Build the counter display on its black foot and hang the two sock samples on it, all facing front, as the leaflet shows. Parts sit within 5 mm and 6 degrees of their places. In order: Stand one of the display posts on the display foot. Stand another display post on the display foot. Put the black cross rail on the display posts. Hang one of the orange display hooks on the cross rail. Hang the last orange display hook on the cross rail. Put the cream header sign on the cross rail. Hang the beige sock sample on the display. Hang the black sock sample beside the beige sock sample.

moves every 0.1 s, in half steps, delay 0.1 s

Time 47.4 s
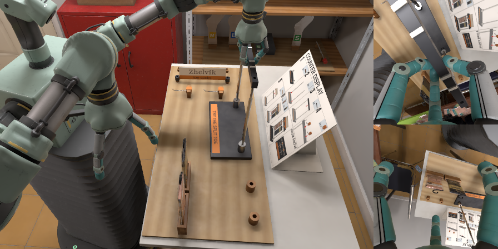C547 R459625355500600500533500594142t500418647i571541647m429541647e420594303 L548637452507600506600493497013t500521647i509493644m492493644e496600496

L496512500
L496512502
L496512502
L496512502
L496512500
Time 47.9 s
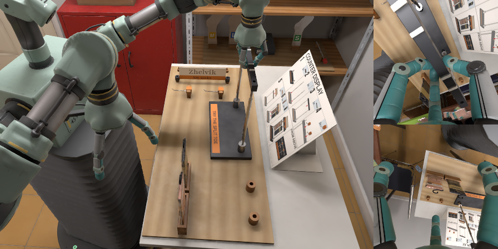C547 R459625355500600500533500595142t500418647i571541647m429541647e420594303 L548640452507600507600493498013t500521647i509493644m492493644e496601497

L497512499
L497512499
L497512499
L496512500
L496512500
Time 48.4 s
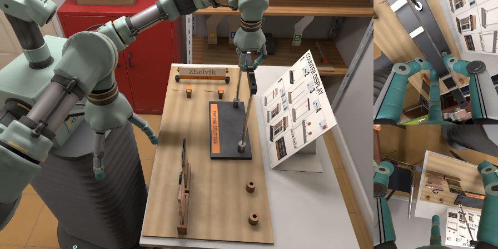C547 R459625355500600500533500594142t500418647i571541647m429541647e420594303 L548643452507600507600493498013t500521647i509493644m492493644e497603498

L496514502
L498514501
L498514501
L498512501
L496510500
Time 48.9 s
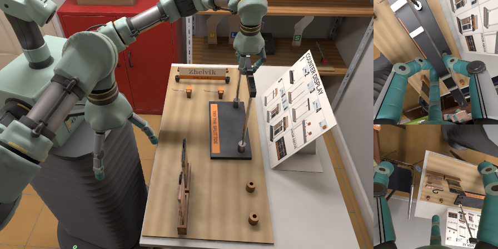C547 R459625355500600500533500594142t500418647i571541647m429541647e420594303 L548646452507600507600493498013t500521647i509493644m492493644e497605499

L496510500
L496512500
L497512499
L498514501
L498512501
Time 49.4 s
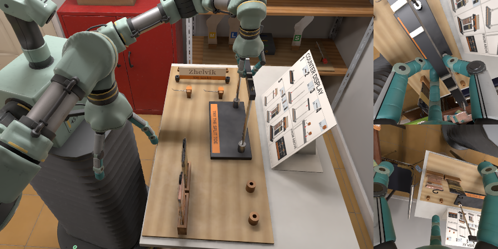C547 R459625355500600500533500594142t500418647i571541647m429541647e420594303 L548649452507600507600493498013t500521647i509493644m492493644e498607500

L496512502
L496512500
L496510500
hold
hold
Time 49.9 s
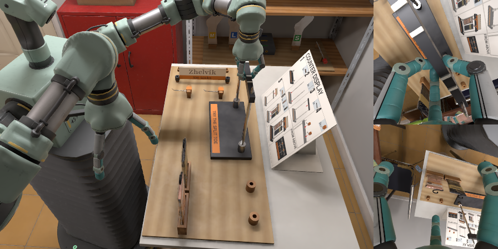C547 R459625355500600500533500594142t500418647i571541647m429541647e420594303 L548652452508600506600493498013t500521647i509493644m492493644e498609500

hold
hold
L498498501
hold
hold
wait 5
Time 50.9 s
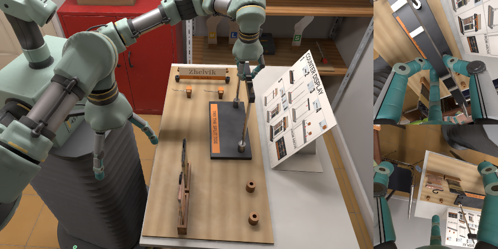C547 R459625355500600500533500595142t500418647i571541647m429541647e420594303 L548652452507600507600493498013t500521647i509493644m492493644e498609500

Lt500486494i499507498m501507498
Lt500496498i500503499m500502499
Lt500501500i501500500m499500500
Lt500502500i502499500m498499500
Lt500503500i504498500m496498500
Lt500504500i506497501m494497501
Lt500510499i514494502m485493502
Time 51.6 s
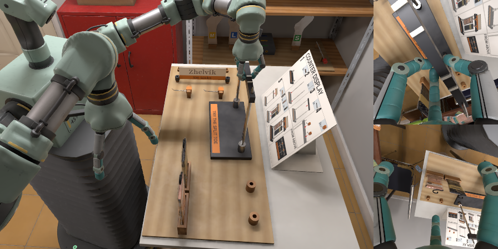C547 R459625355500600500533500595142t500418647i571541647m429541647e420594303 L548652452507600507600493498019t500525648i511491644m490491644e498609500

Lt500506499m486495502
Lt500502499i510496501
hold
Lm497499500
hold
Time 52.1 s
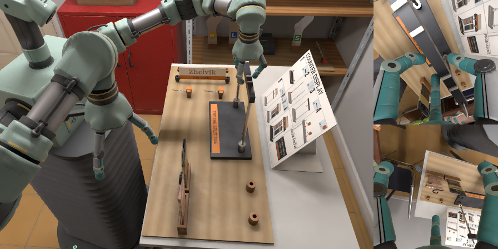C547 R459625355500600500533500595142t500418647i571541647m429541647e420594303 L548652452507600507600493498043t500530647i525485646m475485646e498609500

hold
L496474500t500505500i505497500m495497500
L494454501t500507500i507496500m494497500
L480438505
L461442515498502501500
L431468532
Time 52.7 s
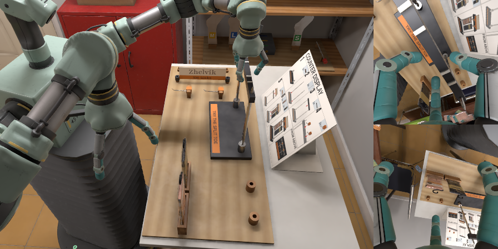C547 R459625355500600500533500594142t500418647i571541647m429541647e420594303 L548647452507600507600493498056t500536647i531482646m469482646e497606500

L410498552
L401532571496502502500
L405558583497502504500
R498498501 L418580592
L433594594498502505500
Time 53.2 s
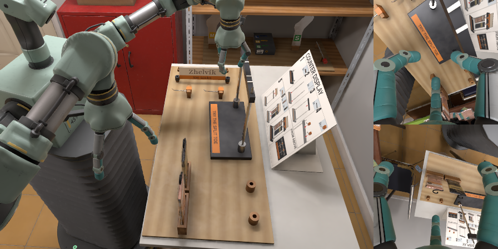C547 R459625355500600500533500595142t500418647i571541647m429541647e420594303 L532647462507600505600493497058t500537647i532481646m468482646e491608516

L449602595
L460608596497502504500
L474610596497502504500
L485614595497502504500
L497614593497502504500
